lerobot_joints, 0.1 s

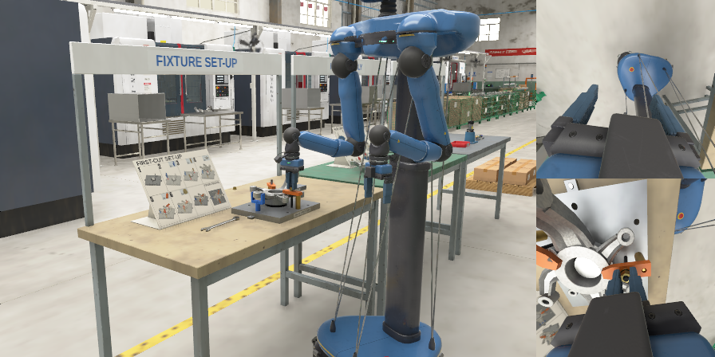R joints 6 -16 124 0 -108 145, 327 -242 971, 0 0 -100, -48 88 0, 16. L joints 4 -31 141 0 -110 -4, 235 226 1013, 0 0 -100, 0 -100 0, 94. Torso joints 828. Base. Camera 1337 1572 1432, -43 -88 -20, -90 44 -1
{"right_j1.pos": 5.8, "right_j2.pos": -16.1, "right_j3.pos": 123.9, "right_j4.pos": -0.2, "right_j5.pos": -107.9, "right_j6.pos": 145.3, "right_grip.pos": 17, "left_j1.pos": 3.8, "left_j2.pos": -31.2, "left_j3.pos": 141.2, "left_j4.pos": 0.0, "left_j5.pos": -110.0, "left_j6.pos": -3.8, "left_grip.pos": 100, "t1.pos": 827.9, "forward.pos": 0.0, "left.pos": 0.0, "turn_left.pos": 0.0}

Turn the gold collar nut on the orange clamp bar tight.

{"right_j1.pos": 5.7, "right_j2.pos": -15.9, "right_j3.pos": 123.7, "right_j4.pos": -0.1, "right_j5.pos": -108.0, "right_j6.pos": 166.4, "right_grip.pos": 0, "left_j1.pos": 3.8, "left_j2.pos": -31.1, "left_j3.pos": 141.2, "left_j4.pos": 0.0, "left_j5.pos": -110.1, "left_j6.pos": -3.8, "left_grip.pos": 100, "t1.pos": 827.9, "forward.pos": 0.0, "left.pos": -0.1, "turn_left.pos": 0.0}
